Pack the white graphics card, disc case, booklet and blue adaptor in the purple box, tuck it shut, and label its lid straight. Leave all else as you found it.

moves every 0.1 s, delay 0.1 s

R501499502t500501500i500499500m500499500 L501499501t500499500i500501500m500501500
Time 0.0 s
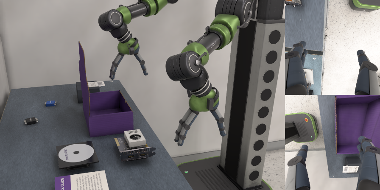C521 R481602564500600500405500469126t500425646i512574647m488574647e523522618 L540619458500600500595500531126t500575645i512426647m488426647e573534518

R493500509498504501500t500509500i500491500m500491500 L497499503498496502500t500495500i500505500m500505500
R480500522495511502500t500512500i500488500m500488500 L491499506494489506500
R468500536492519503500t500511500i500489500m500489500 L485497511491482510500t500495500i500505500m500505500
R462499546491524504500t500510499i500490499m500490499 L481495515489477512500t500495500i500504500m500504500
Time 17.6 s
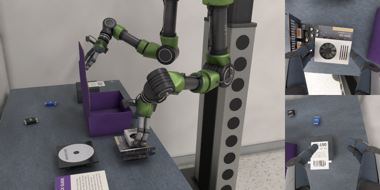C521 R423613639441579484473500596075t500453646i512545647m488545647e528598637 L489638495471595491472500596080t500549645i512452647m488451646e571596544

L497464499
hold
hold
hold
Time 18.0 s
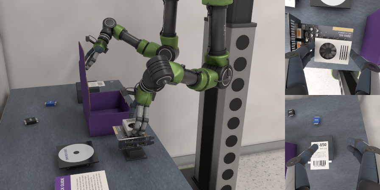C521 R423613639441579484473500596075t500453646i512545647m488545647e528598637 L488628495470595491472500596080t500549645i512452647m488451646e568597542

hold
L496484508
L491471518
L484471534
L479482547
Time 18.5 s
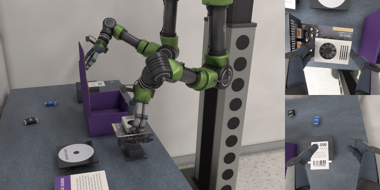C521 R423613639441579484473500596075t500453646i512545647m488545647e528598637 L486624497470595491472500596080t500549645i512452647m488451646e568597541

L477493556
L476497560
L476498561
L476499561500501500500
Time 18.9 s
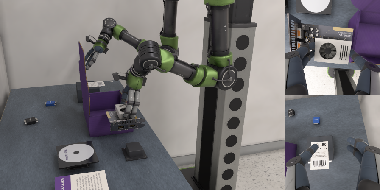C521 R423613639441579484473500596075t500453646i512545647m488545647e528598637 L479620513471595491472500596080t500549645i512452647m488451646e572597539

L476500561
L476500561
L475499561
L475499561500500501500
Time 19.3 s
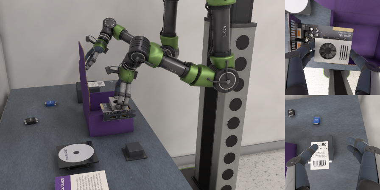C521 R423613639441579484473500596075t500453646i512545647m488545647e528598637 L471620533471595491472501596080t500549645i512452647m488451646e571597533

L475499561
L477499558
L484499542
hold
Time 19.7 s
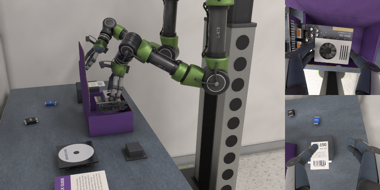C521 R423613639441579484473500596075t500453646i512545647m488545647e528598637 L462620552471595490472501596080t500549645i512452647m488451646e563598530

L498499508
hold
hold
hold
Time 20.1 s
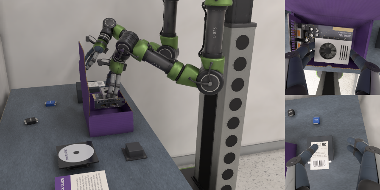C521 R423613639441579484473500596075t500453646i512545647m488545647e528598637 L460620558471595491472501596080t500549645i512452647m488451646e560598531

hold
hold
L501498499
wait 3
L498513499
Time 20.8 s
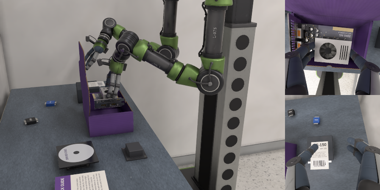C521 R423613639441579484473500596075t500453646i512545647m488545647e528598637 L460620558471595491472501596080t500549645i512452647m488451646e560598531

L495527498
L495542498
L497547498
L500547499
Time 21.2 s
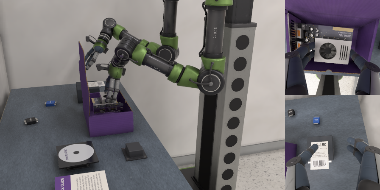C521 R423613639441579484473500596075t500453646i512545647m488545647e528598637 L458627558471595491472501596080t500549645i512452647m488451646e561598531

L501543499
L502534500
L502525500
L501514500
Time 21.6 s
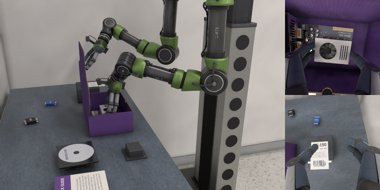C521 R423613639441579484473500596075t500453646i512545647m488545647e528598637 L458643557471595491472501596080t500549645i512452647m488451646e564598530

hold
hold
hold
Lt500483499i500516499m500511500
